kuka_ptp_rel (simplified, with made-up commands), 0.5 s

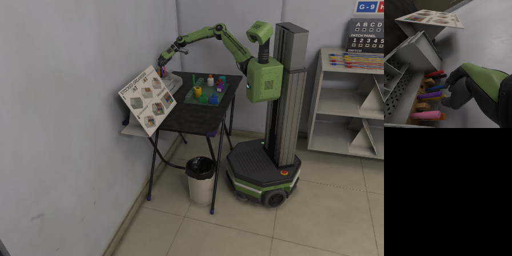R joints -26 126 74 29 79, 612 -507 867, 49 -30 -82, 70 69 17, 21, tips 15 29 124, 24 65 125, 6 65 125, -10 40 66. Torso joints 369. Base. Camera 773 1611 1628, -14 -84 -53, -98 20 -6

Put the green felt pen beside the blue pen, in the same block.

PTP_REL {A1 0.11, A2 0.02, A3 0.11, A4 -0.04, A5 0.03}
GRIP(21.2)
SET_torso({t1 48.3})
